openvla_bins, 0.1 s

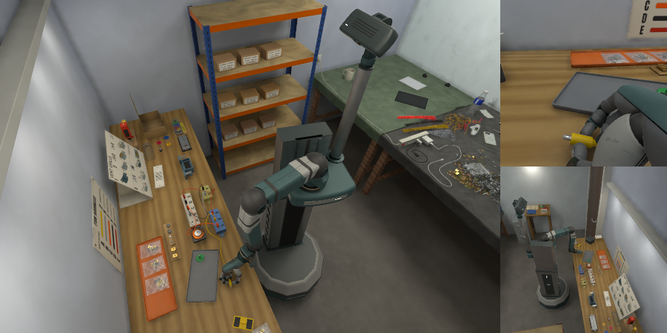R -96 564 1239, -2 99 14, -100 -2 3, 3, tips 18 33 106, 18 58 108, 6 44 67. Base. Camera 1311, 0 -67 -75

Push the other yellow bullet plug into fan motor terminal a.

128 133 128 125 129 128 1 128 128 128 128 128 128 128 128 128 128 128 128
